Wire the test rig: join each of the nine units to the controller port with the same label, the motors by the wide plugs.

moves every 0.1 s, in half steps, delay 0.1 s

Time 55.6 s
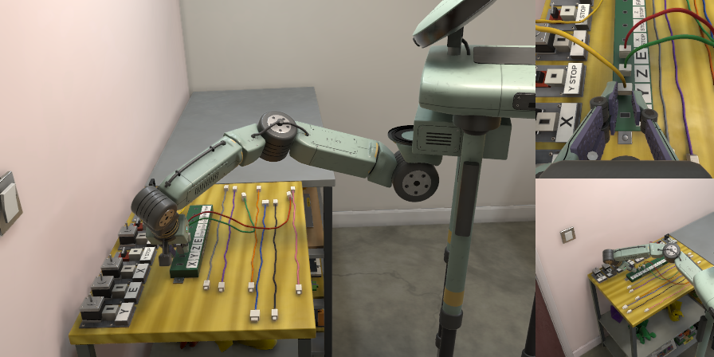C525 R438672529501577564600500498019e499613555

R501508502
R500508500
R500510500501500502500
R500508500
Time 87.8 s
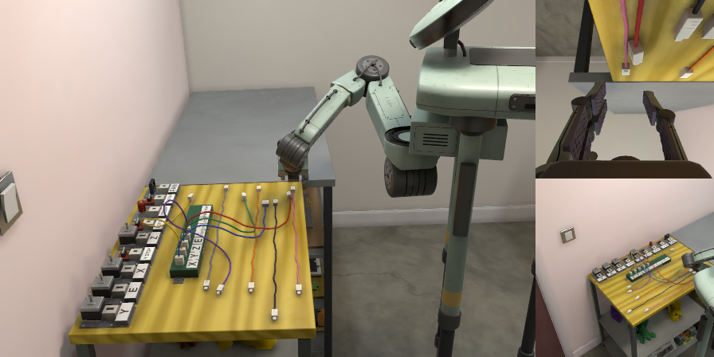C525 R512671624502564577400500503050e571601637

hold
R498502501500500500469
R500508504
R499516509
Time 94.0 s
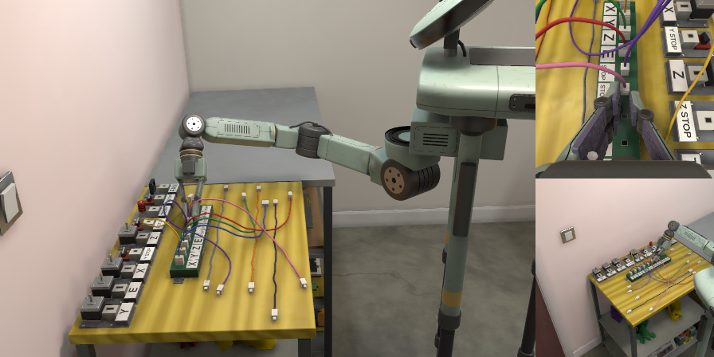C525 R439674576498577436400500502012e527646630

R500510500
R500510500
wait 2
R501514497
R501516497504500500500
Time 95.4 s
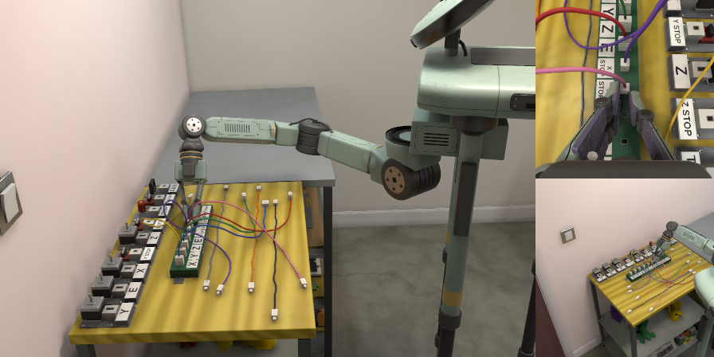C525 R439675576498582442400499502012e527644629

R501510497
R499502498
R500498500
R500496500
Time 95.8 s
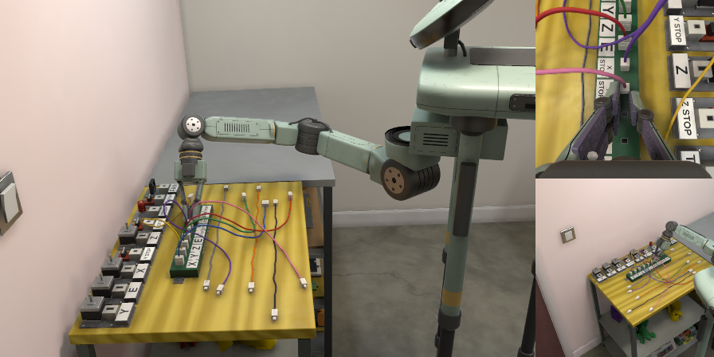C525 R439675576498583444400499502012e527643629

hold
hold
R500500500
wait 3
R500500500500500500510
R500500500500500500508
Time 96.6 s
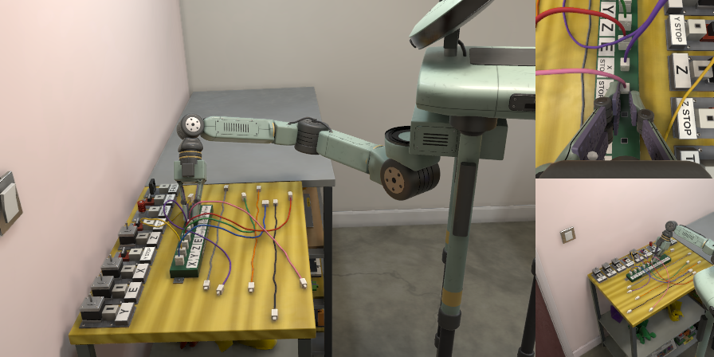C525 R439675576499583445400500502012e527643629

hold
hold
hold
hold
R502490506
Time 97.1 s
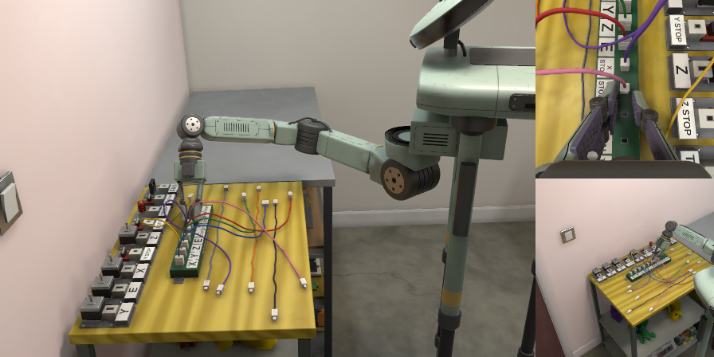C525 R439675576499583445400499502020e527642629

R503478512
R507458523506500500500
R514442531513500501500
R526432539524500501500e519430505
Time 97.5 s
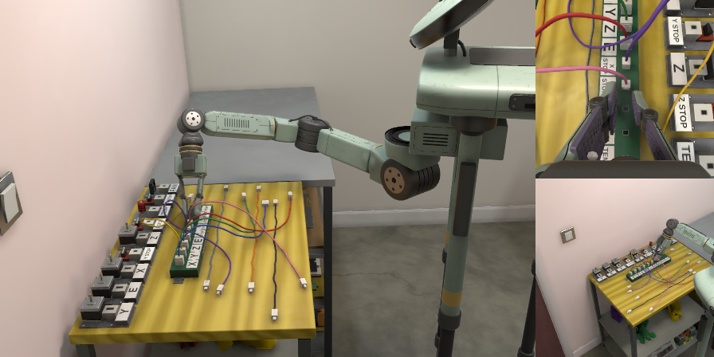C525 R440670579499584446400500502020e527640629

R536430548534500499500
R547448552542500498500
R553472556549500498500
R556498559553502498500e542438509
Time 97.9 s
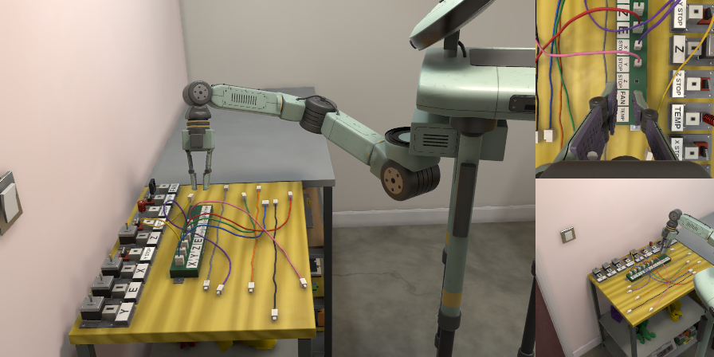C525 R448657589498595468400499502020e533624631

R559516562555502497530e547442509
R560526564555500497500e546452507
R559528562557500497500e542458503
R561530562557500497500e539458500
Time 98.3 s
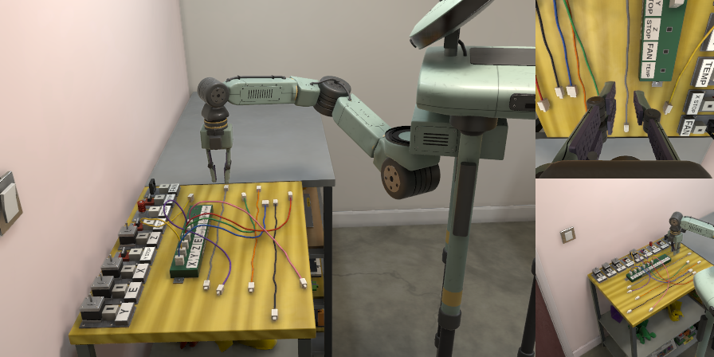C525 R461659603499600509400499502028e543612633

R561530562557500497500e533462497
R560530564557500497500e525484503
R558530563553500498500e516504509
R550528555547502499500
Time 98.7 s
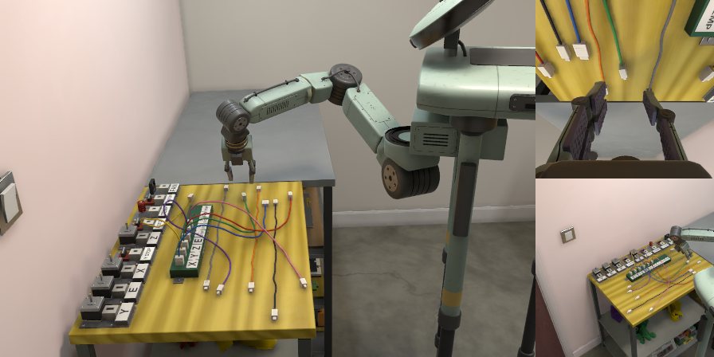C525 R475665617501586551400500502050e551605633

R544524545540502499500
R530518531530500499500
R518510519516500498500
R507504508508500499500
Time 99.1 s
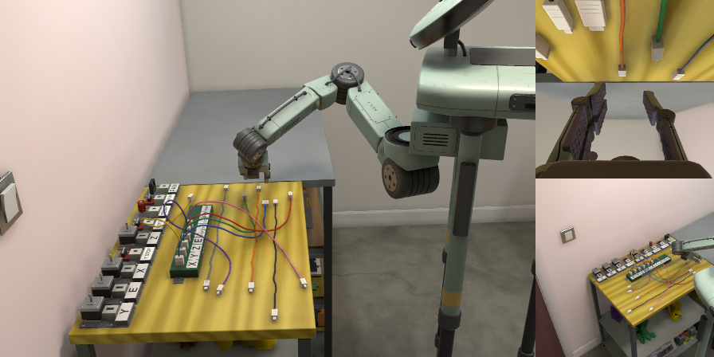C525 R484671627501567574400499502050e553605634

R503502501
hold
hold
R498508505499502498469
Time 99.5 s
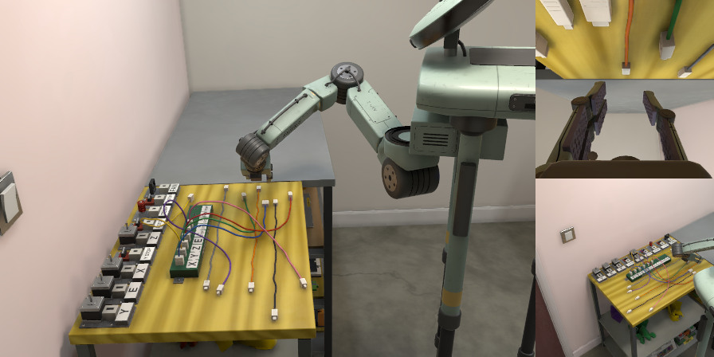C525 R485671628501564577400500502050e553604634

R497518510
R498528512
R499534513
R498534512
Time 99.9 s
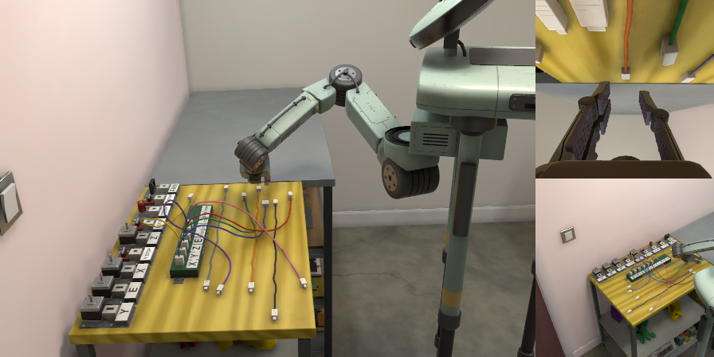C525 R485675630503564577400501503035e552607634

R499528507
R499518503
R501510502
hold
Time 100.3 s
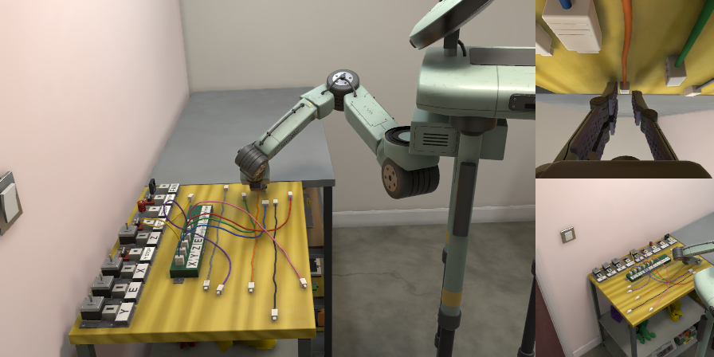C525 R484681632503564577400501503019e551610636

hold
R500504500500500500481
Re499494498
hold
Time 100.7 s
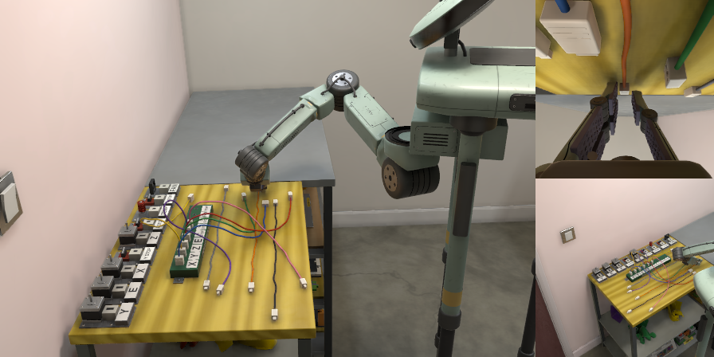C525 R485681632503564577400500503017e550610636

hold
hold
hold
hold
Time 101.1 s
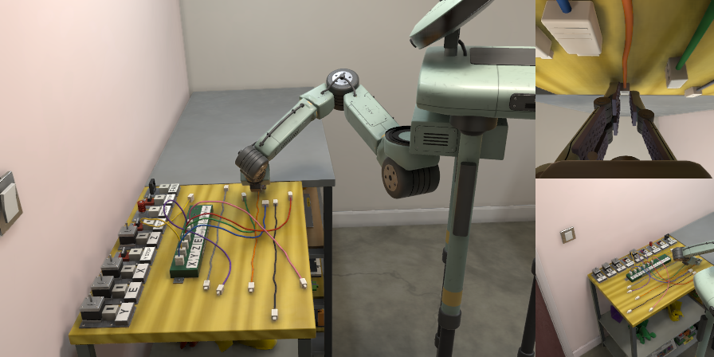C525 R485681632503564577400500503012e550609635

hold
R498498501494500500500
R499490503487500501500
R500480506478500500500
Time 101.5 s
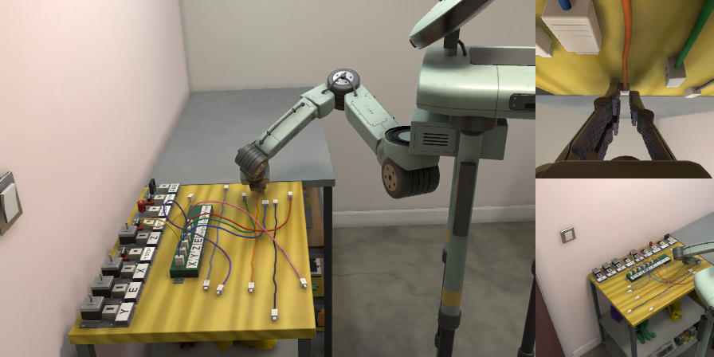C525 R484681632503566575400500503012e551609635

R500470506470500501500
R496464506462500502500
R488460503458500502500
R475460497455500501500
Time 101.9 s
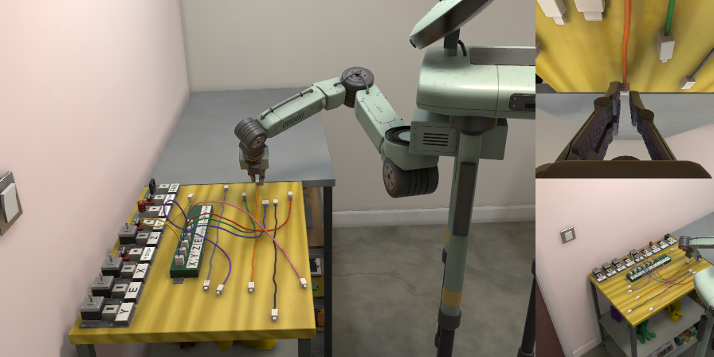C525 R484674633502583556400500503012e561609639

R464462491455500501500e503518507
R455466486455500501500e484520502
R448466478453500501500e470524501
R444470468454500503500e459528499
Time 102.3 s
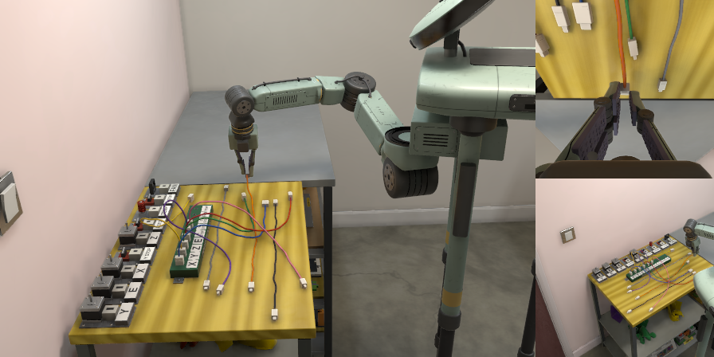C525 R475666630502597524400501503012e562613640

R442476458454500503500e451532496
R444484447456500503500e447532491
R441486433453500501500e441534487
R444490423453500501500e443538486
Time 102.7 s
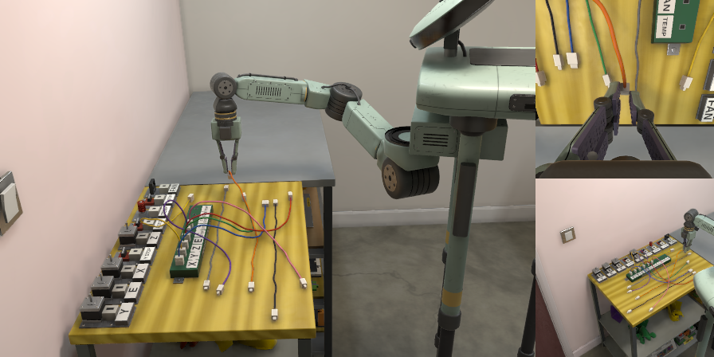C525 R463661620500599489400501503012e551620639

R442496415454500503500e445544486
R444502415456500503500e450546483
R447506416458500502500e447548480
R450516423464500501500e453548480
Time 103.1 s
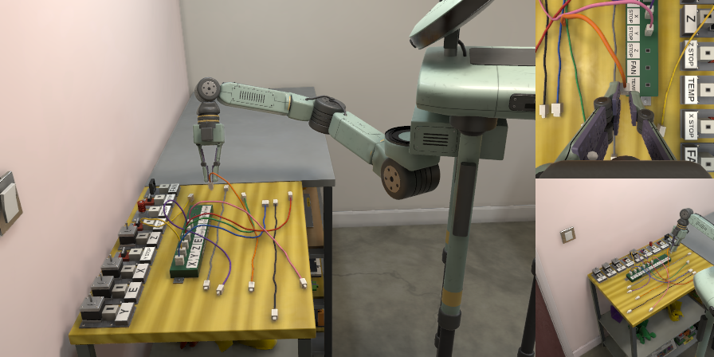C525 R450660602499590456400500502012e539629636

R454524434470500501500e462544481
R464530448477500503500
R473536459484502502500
R484534476490502502500
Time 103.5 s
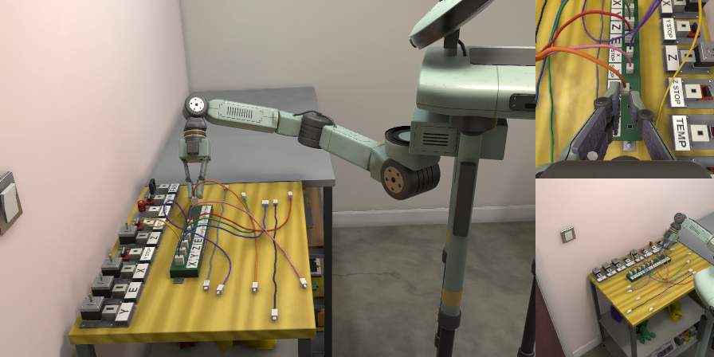C525 R441665588499579438400500502012e530639631

R490530487
R497522493498500501500
R499514498
hold
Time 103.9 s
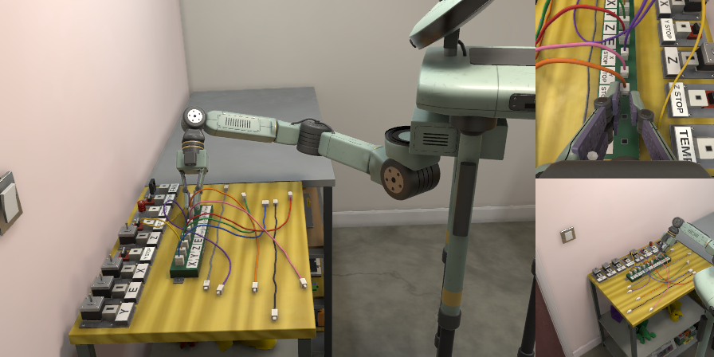C525 R439671585498576435400500502012e528644631

hold
hold
R502502499
R502506499502498499500
R500510500
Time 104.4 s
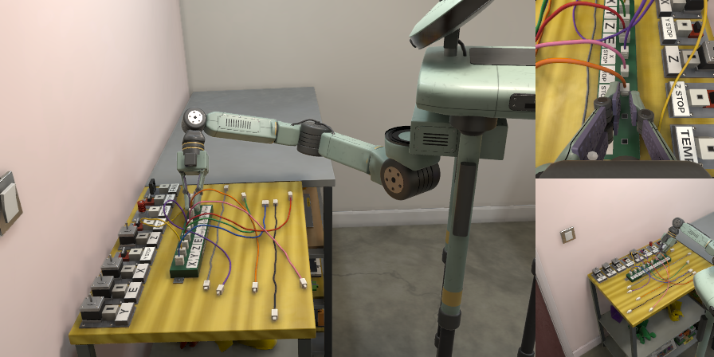C525 R440672585498577436400500502012e529645631

R499510498
R499510498
R500508500
R500508500
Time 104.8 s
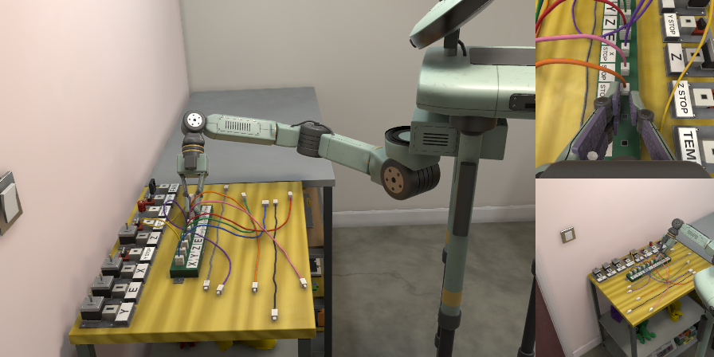C525 R439674585499577436400500502012e528646630

R500510500
hold
Re499494498
hold
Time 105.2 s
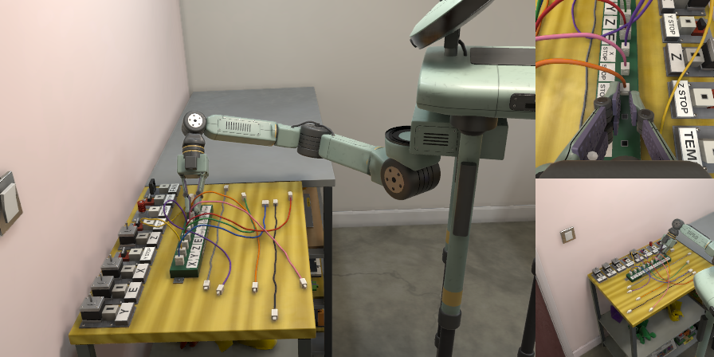C525 R440674585499576435400499502012e528647631

hold
R501512497
R500516496
R500518496507498497500
R500522496514498497500
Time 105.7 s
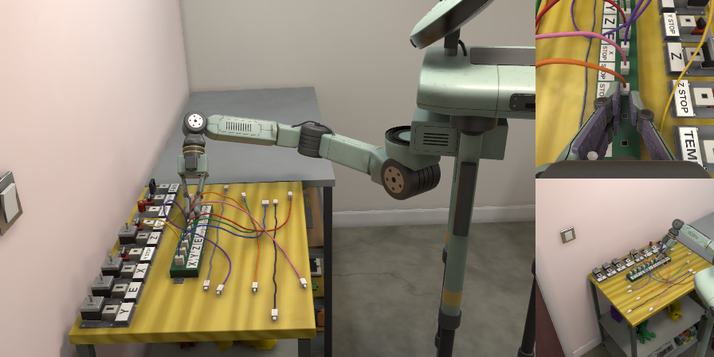C525 R440675585498576435400499502012e529647631

R501524497516500498500
R501524497516500498500e498486501
Re497490499
hold
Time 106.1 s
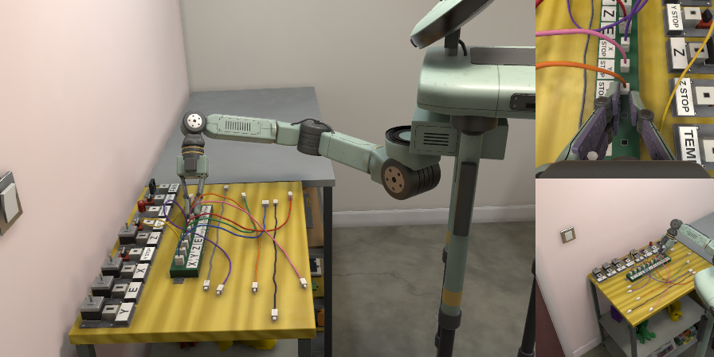C525 R439675585498582442400499502012e528644630

hold
R501516497
R501508497
R501502497
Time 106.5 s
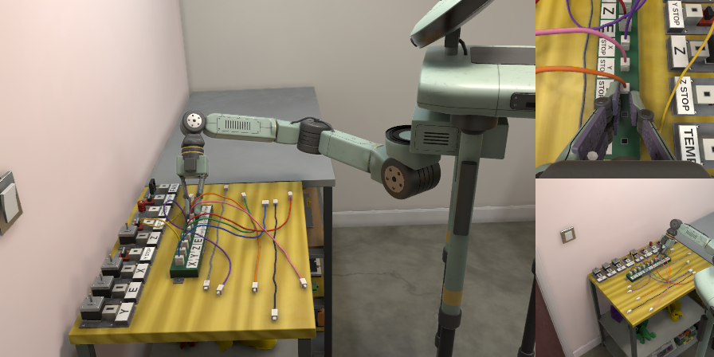C525 R439676585499582443400499502012e528643630

R501496497
hold
hold
R500500500
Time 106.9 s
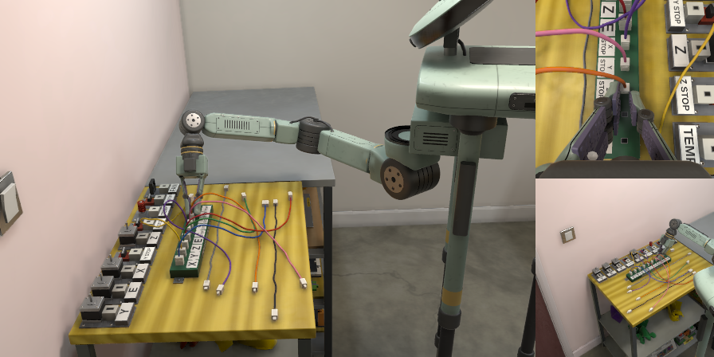C525 R439675585499583445400500502012e528642630

hold
hold
hold
R500500500500500500510
R500500500500500500508
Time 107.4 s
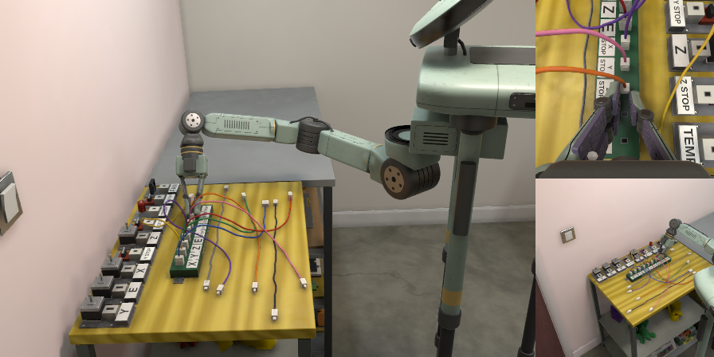C525 R439675585499583444400500501012e528642630

hold
hold
hold
hold
R501490504
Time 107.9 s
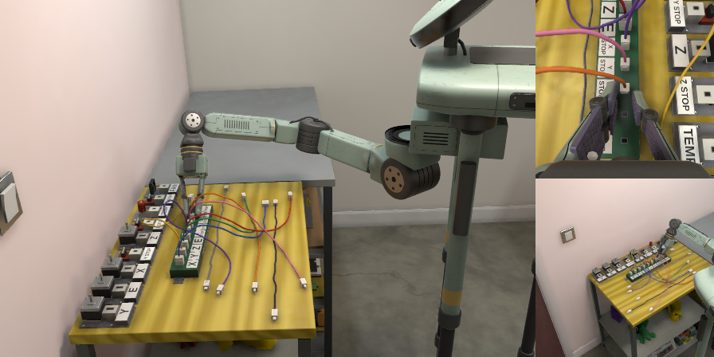C525 R439675585499583444400500501020e528642630

R502476510502500499500
R504458522508500499500
R507444529515500500500
R510434537524500501500e502430495
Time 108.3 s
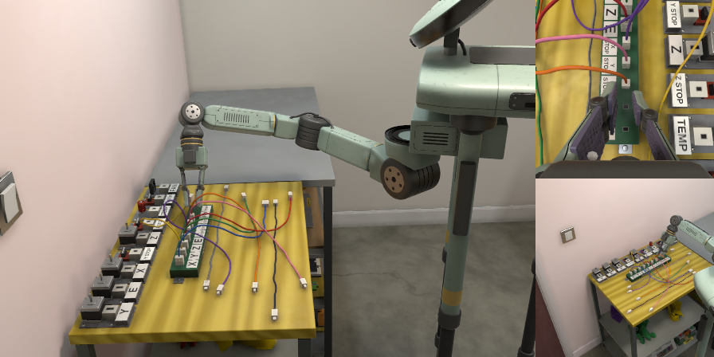C525 R440669588500585448400501501020e528639630

R514432546534500499500
R520448550542500498500
R523470551549500500500
R524496555553500498500
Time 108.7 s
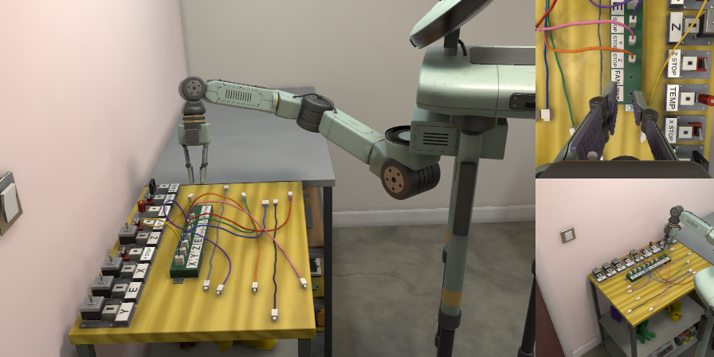C525 R444656598500596473400500502020e529624628

R525516557558500499530e521452498
R525526557556500499500e522458500
R527528556556500499500e518462497
R527528556555500497500
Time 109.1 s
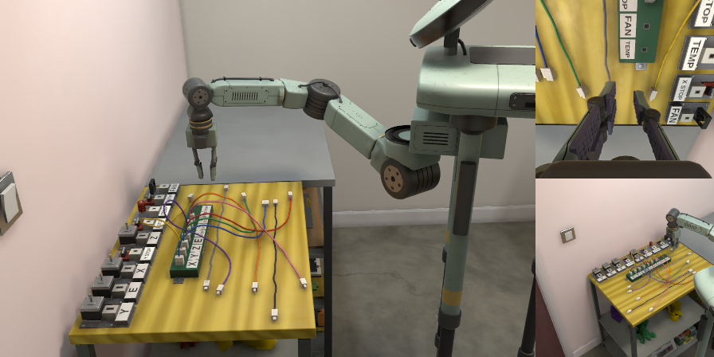C525 R449660611500599516400500502027e534614628

R524528555555500497500
R524530555556500499500
R524532555554500500500e501480491
R522528549547500499500
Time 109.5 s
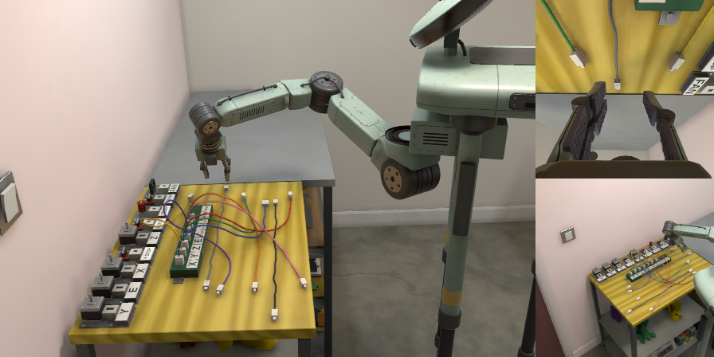C525 R455666624501583555400500502050e536608627

R519522542540500499500
R513516527528500500500
R507510519517500500500
R504504509508502499500
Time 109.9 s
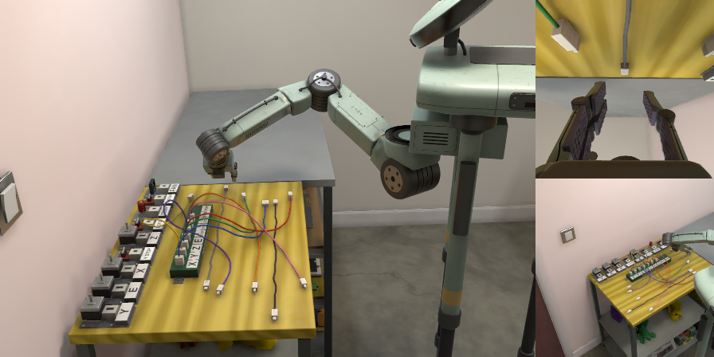C525 R458671632501566575400500502050e535607626

hold
R500500500500500500500
hold
R500502500500500500469
R499508503
R499518507
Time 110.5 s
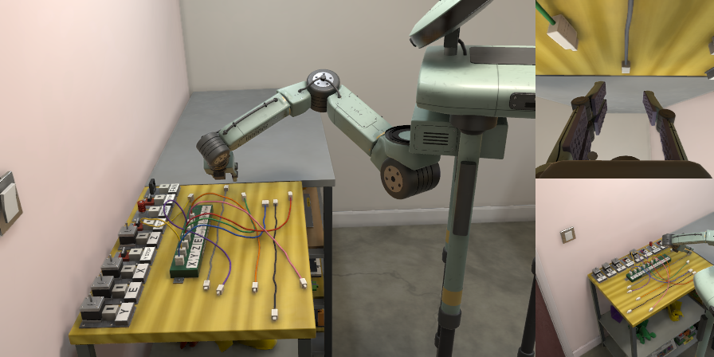C525 R459671632502564577400500502050e535607626

R498530512
R499536513
R499534509e497512503
R500528504499500503500
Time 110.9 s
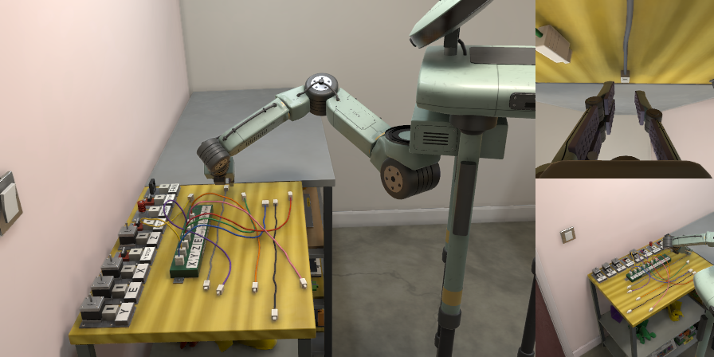C525 R459677635502564577400501502023e534610627

R499518503
R501512502500500500500
hold
hold
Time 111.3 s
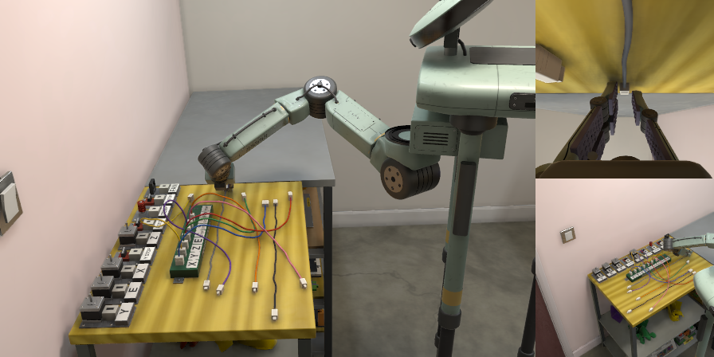C525 R458681636502564577400500502019e533612627

R500502500500500500481
hold
hold
hold
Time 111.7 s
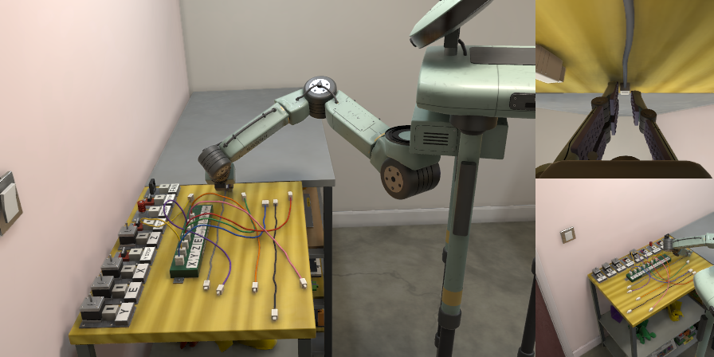C525 R459681636502564577400500503014e533612627

hold
hold
hold
hold
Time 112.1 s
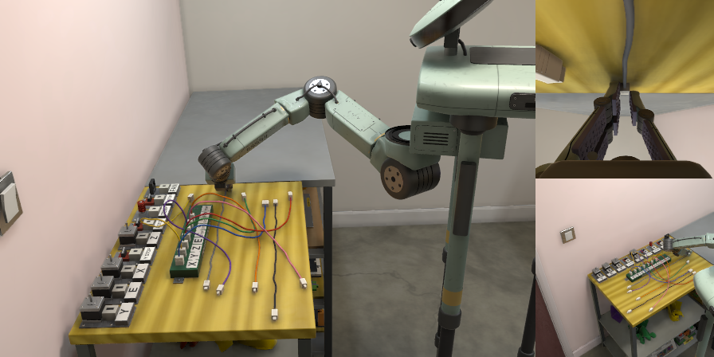C525 R459681636502564577400500503012e533612627

R498498501494500500500
R499490503486500501500
R500480506477500501500
R500470506468500500500
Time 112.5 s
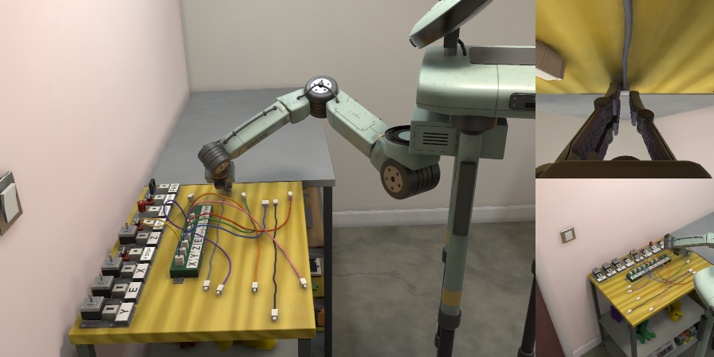C525 R458681636502568573400500503012e535612628

R499464507460500501500
R497460508453500501500e539498521
R492460501451498500500e526504516
R484460491451498500500e511514511
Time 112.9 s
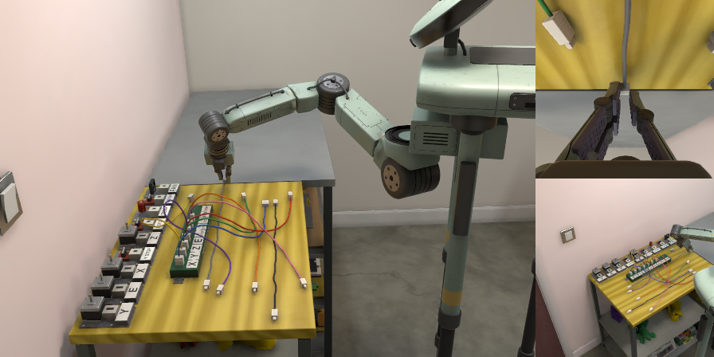C525 R458674637501584554400500503012e543611633

R477462481451500502500e493520505
R474464474451502502500e480522499
R473468459451500500500e472524494
R473476448452500500500e468526491
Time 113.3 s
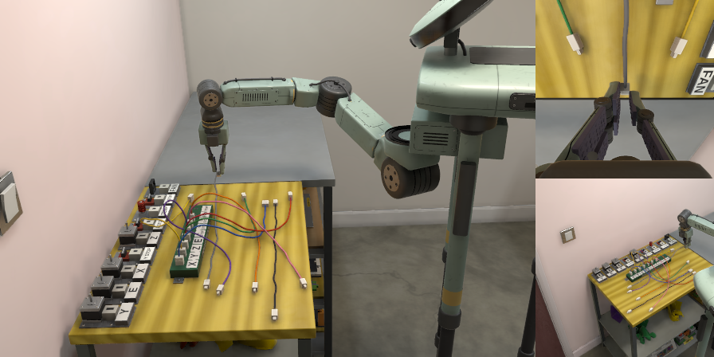C525 R454664633500599514400500503012e543615634

R472484436451500502500e469532493
R474490429451500502500e472536494
R476494423451500502500e473540496
R474500418451500500500e469544493
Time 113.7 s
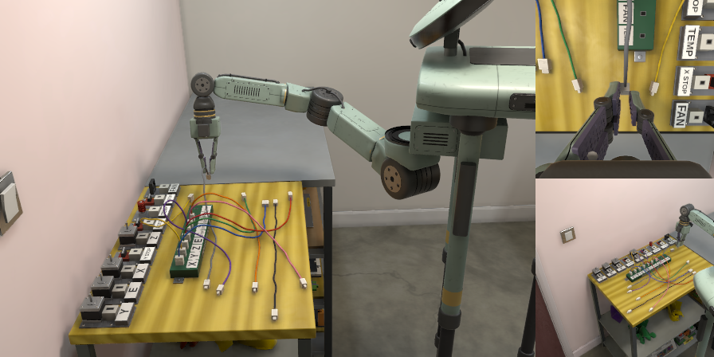C525 R448660620499597477400500502012e536621632

R474510420455500501500e474552495
R477520425461500500500e479554496
R481530436468500502500e487552499
R486540448477500501500e494548500
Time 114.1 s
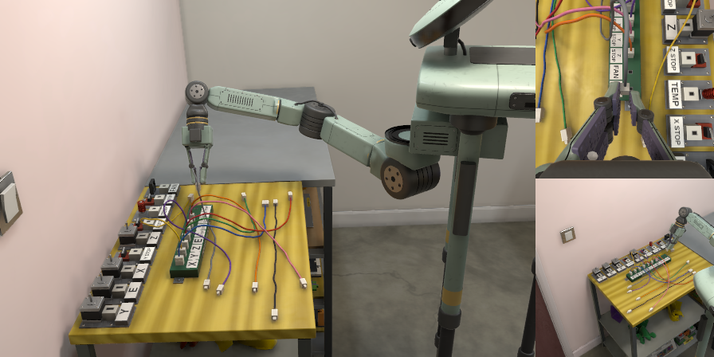C525 R442662603499585447400500502012e530632631

R488540466486500501500e494538500
R494534481492500501500e496526501
R499524492
R499516498
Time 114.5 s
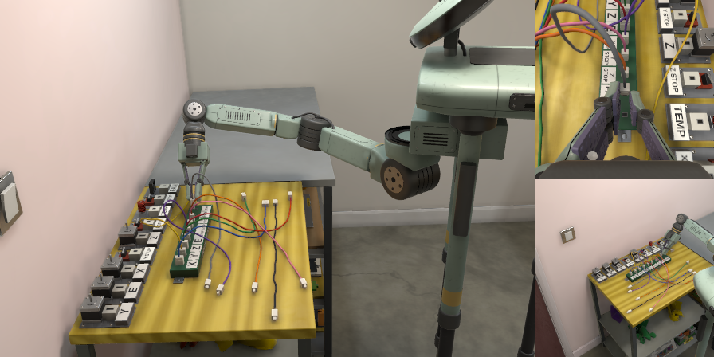C525 R440670594499577436400500502012e529640631

hold
hold
hold
hold
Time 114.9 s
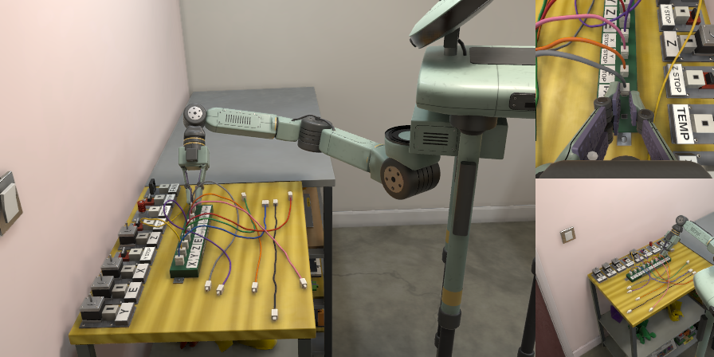C525 R440672594499577436400500502012e529642631

hold
R501504502499500498500
R501506502
R500508500
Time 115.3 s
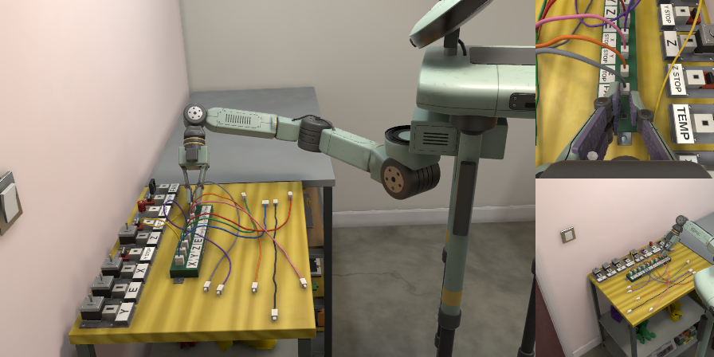C525 R440672594499577436400500502012e529642631

R501508497
R502510499
R500510500
R500508500
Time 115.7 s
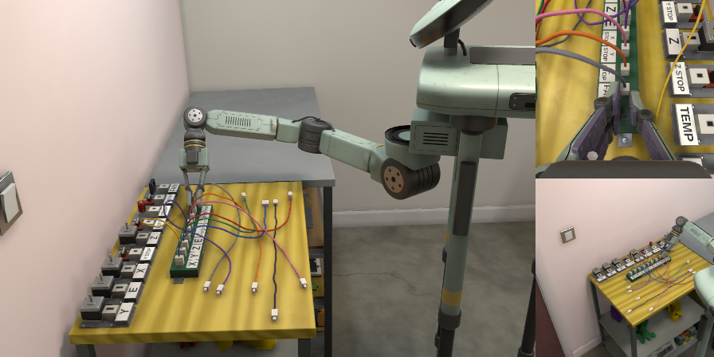C525 R440674594499577436400501502012e529643631

R500508500
hold
hold
R501510497
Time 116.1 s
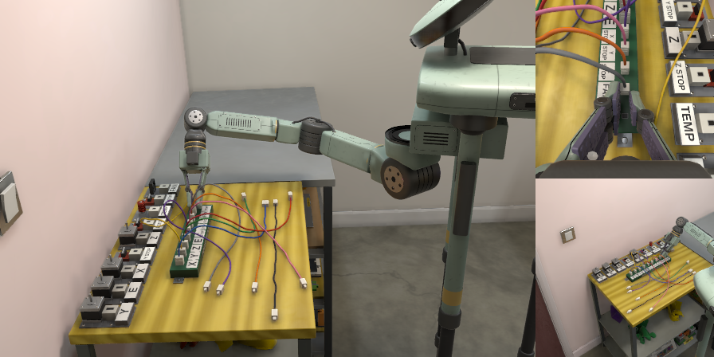C525 R440675594499576436400500502012e529644631

R501514497
R500516496506498498500
R500518496512498497500
R501518497516500498500
